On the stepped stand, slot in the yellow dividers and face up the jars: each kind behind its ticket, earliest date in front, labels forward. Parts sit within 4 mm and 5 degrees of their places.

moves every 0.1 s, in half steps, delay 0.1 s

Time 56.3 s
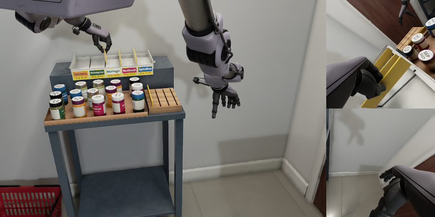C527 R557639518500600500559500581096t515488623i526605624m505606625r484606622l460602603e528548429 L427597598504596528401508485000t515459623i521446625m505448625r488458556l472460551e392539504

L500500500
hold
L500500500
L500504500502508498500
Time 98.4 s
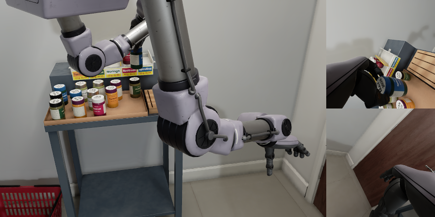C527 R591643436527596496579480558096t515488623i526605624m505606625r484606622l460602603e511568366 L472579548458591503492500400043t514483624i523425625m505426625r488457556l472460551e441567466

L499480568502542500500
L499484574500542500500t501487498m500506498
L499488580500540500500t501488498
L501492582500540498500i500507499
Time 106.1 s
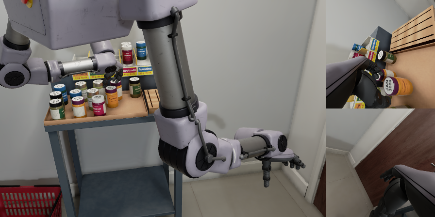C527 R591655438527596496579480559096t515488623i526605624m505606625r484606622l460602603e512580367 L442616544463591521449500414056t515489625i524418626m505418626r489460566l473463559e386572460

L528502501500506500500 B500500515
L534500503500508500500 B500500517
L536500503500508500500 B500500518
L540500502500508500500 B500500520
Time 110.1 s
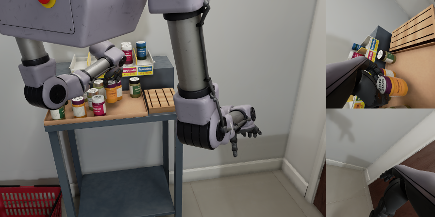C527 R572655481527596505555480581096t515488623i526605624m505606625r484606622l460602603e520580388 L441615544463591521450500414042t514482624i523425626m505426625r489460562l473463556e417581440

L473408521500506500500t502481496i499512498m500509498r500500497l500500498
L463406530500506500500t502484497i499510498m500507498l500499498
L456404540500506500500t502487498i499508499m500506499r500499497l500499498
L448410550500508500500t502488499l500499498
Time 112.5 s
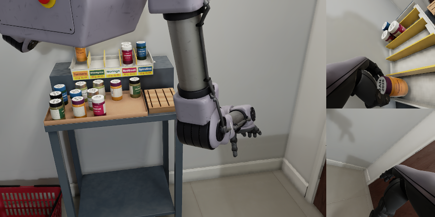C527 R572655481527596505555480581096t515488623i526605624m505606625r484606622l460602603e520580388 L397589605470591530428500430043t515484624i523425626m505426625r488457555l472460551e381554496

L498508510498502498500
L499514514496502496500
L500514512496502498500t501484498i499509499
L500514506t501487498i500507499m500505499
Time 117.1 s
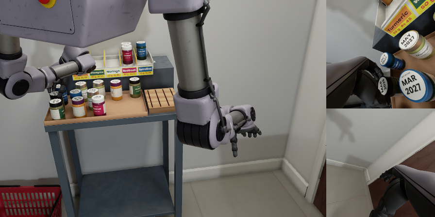C527 R572655481527596505555480581096t515488623i526605624m505606625r484606622l460602603e520580388 L385622532470591470570500429048t515485625i523422625m505422625r489460566l473462560e387577452

L500500500t501488498i500505499m500505498r500500499l500500499
L500498500t502472493i499513497m500512496r500500497l500500497
L500484500t503460487i498520495m500518494
L500466500t503465489i499519496m500516495r500500497l500500497
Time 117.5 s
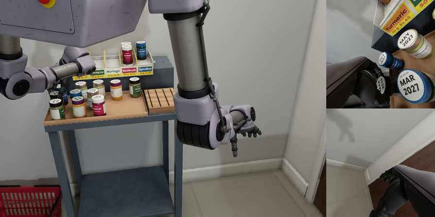C527 R572655481527596505555480581096t515488623i526605624m505606625r484606622l460602603e520580388 L385623532470591470570500429043t515482624i523424625m505425624r489460565l473462559e387577452

L500446500500502500500t503467490i498520496m500517495r500500497l500500498
L500432500500508500500t503471492i499517497m500515496l500500498
L498424502500514500500t503476494i499514497m500512497r500500497l500500498
L498424500500520502500t503481496i499511498m500509498l500500498
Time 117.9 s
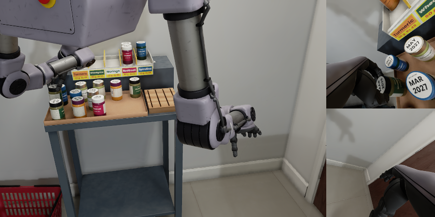C527 R572655481527596505555480581096t515488623i526605624m505606625r484606622l460602603e520580388 L386613532470591471568500427041t514482624i523425625m505426625r489460561l473462555e384576453

L498424500500526502500t502486498i499508499m500507499r500499497l500499498
L500424498500532500500t501489499i499507499m500505499l500499498
L500424500500536500500t501491499i500506499m500504499r500499498l500499498
L502428504500536500500r500499498
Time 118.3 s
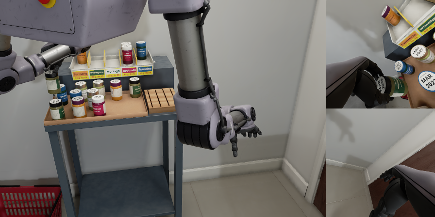C527 R572655481527596505555480581096t515488623i526605624m505606625r484606622l460602603e520580388 L385598532464591477554500416043t515483624i523424625m505425625r488459558l473461553e375573454

L506434510498536500500t501488498i499507499m500505499l500499499
L509438518498536500500t501485498i499508499m500506499r500499499
L513448527500536500500t501483497i499509499m500507498l500499499
L517456535500534500500
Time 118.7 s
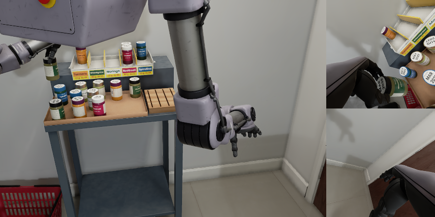C527 R572655481527596505555480581096t515488623i526605624m505606625r484606622l460602603e520580388 L386584534459590487531500405043t515483624i523424625m505426625r488458556l472460551e363565458

L522466545500536498500
L524478555500536498500t501485497
L527486563500536500500
L531494565500536500500
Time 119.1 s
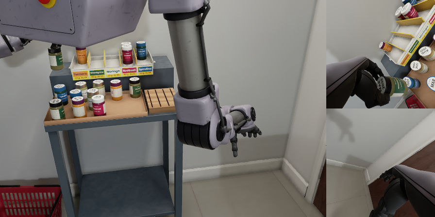C527 R572655481527596505555480581096t515488623i526605624m505606625r484606622l460602603e520580388 L390577543457590497506500400043t515483624i523424626m505426625r488457556l472460551e357557465

L531498569502536498500t500486498i499508499m500506499
L527500571502538498500
L527500571502538500500
L529500573502538500500
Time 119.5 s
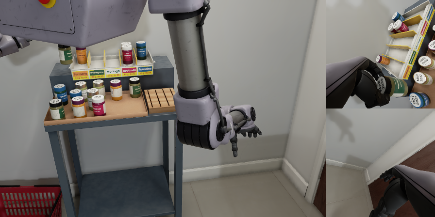C527 R572655481527596505555480581096t515488623i526605624m505606625r484606622l460602603e520580388 L396576557458591508480500402043t515483624i523424626m505425625r488457556l472460551e360558471

L531502573500538498500m500506498
L529500573500538498500t501487498
L527500573502540500500t501488498i500507498m500505498
L527498573502540500500
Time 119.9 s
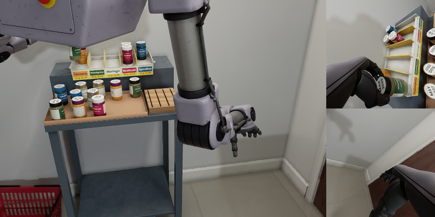C527 R572655481527596505555480581096t515488623i526605624m505606625r484606622l460602603e520580388 L402576573462591518455499411043t515483624i523425626m505426625r488457556l472460551e366558479

L529498573502538500500t502487498
L531496575500538498500t502483497i499509499m500507498
L533498573500538498500t502481496i499510499m500508498
L533500571500538500500t501480496
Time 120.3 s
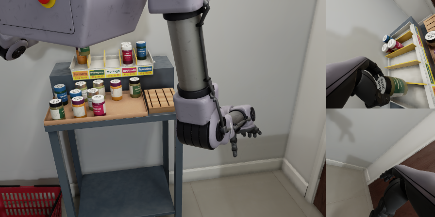C527 R572655481527596505555480581096t515488623i526605624m505606625r484606622l460602603e520580388 L408576588469591528432500427043t515483624i523424625m505426625r488457556l472460551e375557488

L537506567502538500500i499511498
L535514561502538500500t501482497i499510498
L518530547502534500500
L501544536502530500500t502484497m500507498
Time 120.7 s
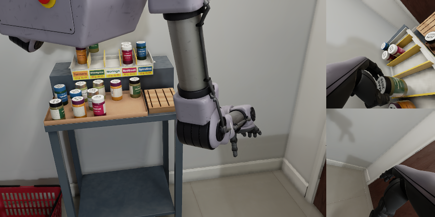C527 R572655481527596505555480581096t515488623i526605624m505606625r484606622l460602603e520580388 L415577602478591536415500448042t515482624i523425625m505425625r488457556l472460551e387553499

L493554522500526500500
L495552514500520500500i499509498
L498532506502512500500
hold
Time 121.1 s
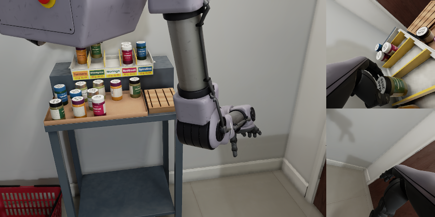C527 R572655481527596505555480581096t515488623i526605624m505606625r484606622l460602603e520580388 L415587608485591539407500464042t515483624i523425625m505426625r488457556l472460551e391550503

Lt501483497i499509499
hold
Lt501482497i499510499m500508498
hold
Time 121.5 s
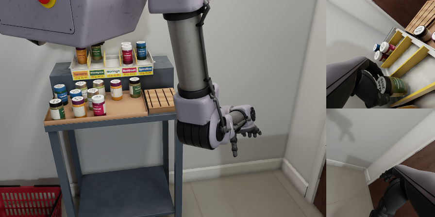C527 R572655481527596505555480581096t515488623i526605624m505606625r484606622l460602603e520580388 L415589608486590540406500466043t515482624i523424625m505426625r488457556l472460551e391550503

L498504506496500500500t501483497m500507498
L496512512494502498500t501484497i499509498
L499516514494502498500t501485497
L500516508t501486498i499508499m500506499
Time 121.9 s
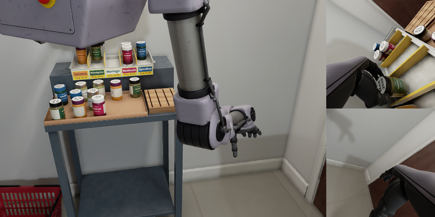C527 R572655481527596505555480581096t515488623i526605624m505606625r484606622l460602603e520580388 L415590609487591538406500467042t515483624i523424626m505426625r488457556l472460551e393548505

L502514502498500500500t501493499i500504499m500503499
L500510500t500499500i500500501m500501500
Lt500501500i500499500m500499500
L498502502
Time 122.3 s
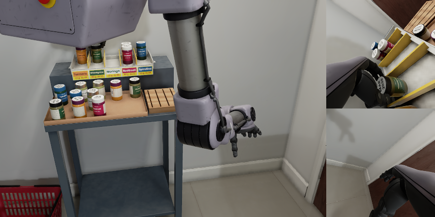C527 R572655481527596505555480581096t515488623i526605624m505606625r484606622l460602603e520580388 L415593610487592537406500467044t515484624i523424625m505425625r488457556l472460551e395547507

L500502500i500499500m500499500
Lt500501500i500499500m500499500
L500494500t500504500i500495500m500495500
L500482500t500506500m500494500r500502505l500501504
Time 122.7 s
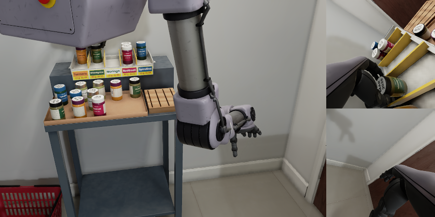C527 R572655481527596505555480581096t515488623i526605624m505606625r484606622l460602603e520580388 L415593610487592537406500467047t515485624i523422626m505424625r488457556l472460551e395547507

L498472490500496500500t500503500r500501505l501503505
L495472472500492498500r500501505l501502506
L488480448500486498500r500501506l500501505
L477488433502480498500
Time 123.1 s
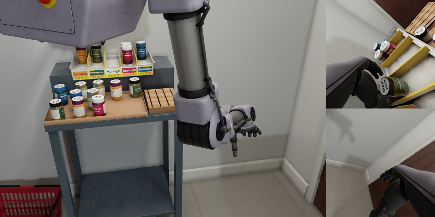C527 R572655481527596505555480581096t515488623i526605624m505606625r484606622l460602603e520580388 L415589608486592536406500465056t515489624i524418626m505418625r488459560l473462556e392549504

L467498421502474498500l500500502
L456504410502470498500
L450512404502468498500r500500501
L448518400502468498500
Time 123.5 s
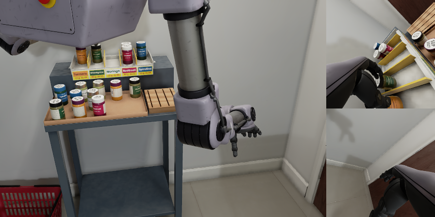C527 R572655481527596505555480581096t515488623i526605624m505606625r484606622l460602603e520580388 L408587592481592535414502449056t515489624i524418626m505418625r489460565l473462559e372555489

L446526400502466498500
L446532402502464500500
L446538404500462500500
L448544412500464500500
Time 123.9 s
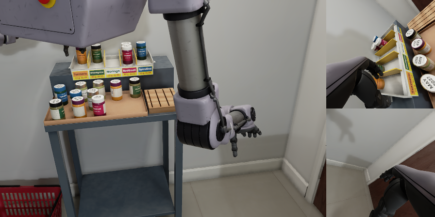C527 R572655481527596505555480581096t515488623i526605624m505606625r484606622l460602603e520580388 L397592572473591532429503430056t515489624i524418626m505418625r489460566l473462559e349546472

L453550422500464500500
L457554434498466500500
L466560451498468502500
L475564467496472502500
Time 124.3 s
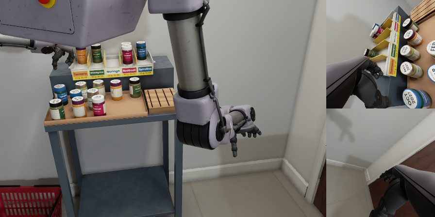C527 R572655481527596505555480581096t515488623i526605624m505606625r484606622l460602603e520580388 L387601555466591524448503415056t515489624i524418626m505418625r489460566l473462559e341541461

L487564483496476502500
L494556494496482504500
L498540500498488502500
hold
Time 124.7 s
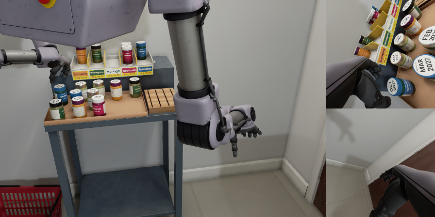C527 R572655481527596505555480581096t515488623i526605624m505606625r484606622l460602603e520580388 L383614551461591516463501407056t515489624i524418626m505418625r489460566l473462559e351556452

L500504502
hold
hold
L500516500
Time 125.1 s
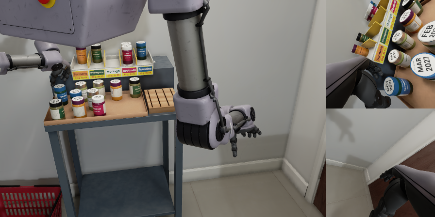C527 R572655481527596505555480581096t515488623i526605624m505606625r484606622l460602603e520580388 L383616551460591515465500406056t515489624i524418626m505418625r489460566l473462559e354559451

L500530500498500502500t500498500i500502500m500502500
L502534500t500495500i500505500m500505500
L504526502500500500500
L500516500t500495500i500505500m500505500
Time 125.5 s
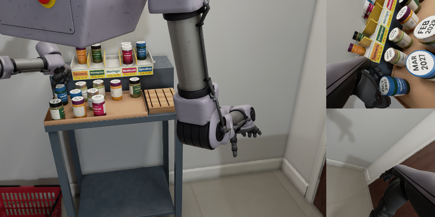C527 R572655481527596505555480581096t515488623i526605624m505606625r484606622l460602603e520580388 L384621551460590514465499406052t515487624i523420626m505420625r489460566l473462559e358563450

Lt500496500i500504500m500505500
Lt500499500i500501500m500501500
L500498502t501486498i499507499m500506499r500500499l500500499
L500484500t502471493i499514497m500512496r500500497l500500497
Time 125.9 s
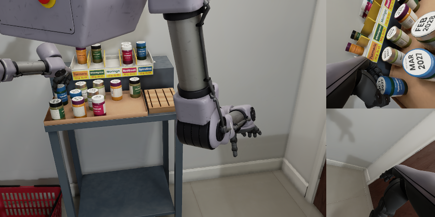C527 R572655481527596505555480581096t515488623i526605624m505606625r484606622l460602603e520580388 L384623551460591514465500406045t515485625i523424626m505424625r489460566l473462559e359564449

L500466500t503466490i499517496m500515495
L502446500500502500500t503472493i499515497m500513496r500500497
L506436500500504500500t503474494i499516497m500514496r500500497l500500498
L516426503500506500500t503478495i499513498m500511497l500500498
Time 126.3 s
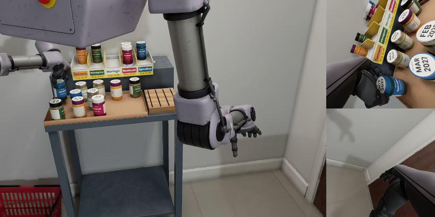C527 R572655481527596505555480581096t515488623i526605624m505606625r484606622l460602603e520580388 L384615551460591515465500406042t514482624i523425625m505425625r489460562l473462556e355560451

L524422507500508500500t502482496i499511498m500509497r500500497l500500498
L535416515500510500500t502486498i499509499m500507499l500499498
L543414518500510500500t501489498i499507499m500506499r500499497l500499498
L557414526500512500500t501490499m500505499l500499498
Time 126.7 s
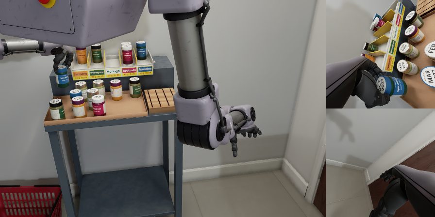C527 R572655481527596505555480581096t515488623i526605624m505606625r484606622l460602603e520580388 L390599553461591517459500409043t515483624i523425626m505426625r489460559l473462553e347551458

L567418529500512500500r500499498
L575422535500514500500m500504499r500499498l500499499
L582426537500514500500t501488498m500505499l500499499
L586432541500516500500t501487498r500499499l500499499
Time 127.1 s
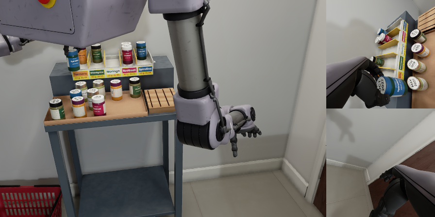C527 R572655481527596505555480581096t515488623i526605624m505606625r484606622l460602603e520580388 L403583559463591521451500413043t515484625i523425626m505426625r488458556l472461552e356556466

L592438542500516500500l500499499
L594446544500516500500m500506498r500499500
L600450546500518500500
L600460546500518500500
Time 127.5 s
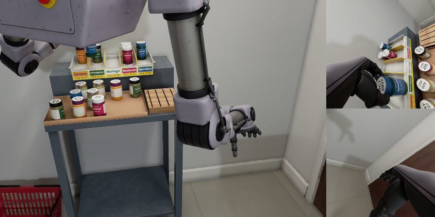C527 R572655481527596505555480581096t515488623i526605624m505606625r484606622l460602603e520580388 L422571568466591524441500419043t515483624i523425626m505426625r488457556l472460551e385568477

L602468548500518500500t501487498i499508499
L604478548500516500500
L604486550502516500500
L604498554502516500500
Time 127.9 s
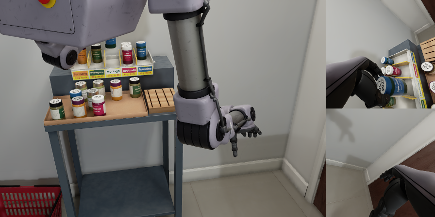C527 R572655481527596505555480581096t515488623i526605624m505606625r484606622l460602603e520580388 L444565578469591528432499427043t515483624i523425626m505426625r488457556l472460551e414567487

L598508556502516500500
L596522558500516500500
L588534558500514500500
L574548559502514500500
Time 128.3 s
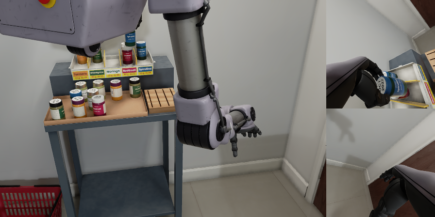C527 R572655481527596505555480581096t515488623i526605624m505606625r484606622l460602603e520580388 L464567590472591531424499435043t515483624i523425626m505426625r488457556l472460551e433559492

L554556556502512500500
L530566549502510498500
L510570542502510498500
L493572532502508498500
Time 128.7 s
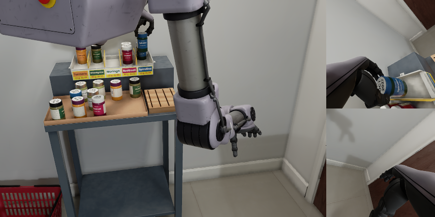C527 R572655481527596505555480581096t515488623i526605624m505606625r484606622l460602603e520580388 L475579600475591534419499442043t515483624i523425626m505426625r488457556l472460551e441551498

L487562523
L488542512500502500500
hold
hold
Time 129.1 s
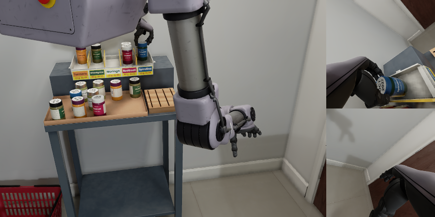C527 R572655481527596505555480581096t515488623i526605624m505606625r484606622l460602603e520580388 L474589604476591534417499445043t515483624i523425626m505426625r488457556l472460551e439549500

hold
hold
hold
L500506508496500496500
L498514512494498494500
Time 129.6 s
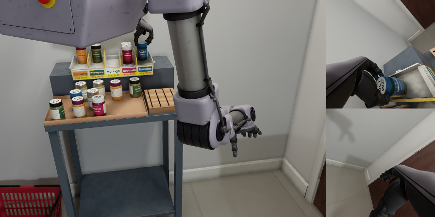C527 R572655481527596505555480581096t515488623i526605624m505606625r484606622l460602603e520580388 L473589604476591535417499445043t515483624i523425626m505426625r488457556l472460551e439549500

L498514512494498496500
L500514504t500491499i500505499m500504499
L500510502t500497500i500502500m500501500
L500508500t500501500i500499500m500499500
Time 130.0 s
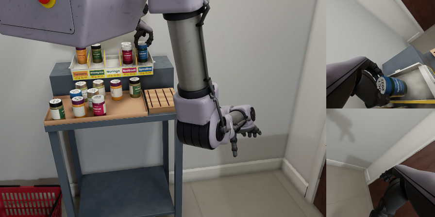C527 R572655481527596505555480581096t515488623i526605624m505606625r484606622l460602603e520580388 L473592606478593531417499444043t515483624i523425626m505426625r488457556l472460551e439546503

L500504500
Li500499500m500499500
Lt500501500i500499500m500499500
L500498500t500503500i500497500m500497500
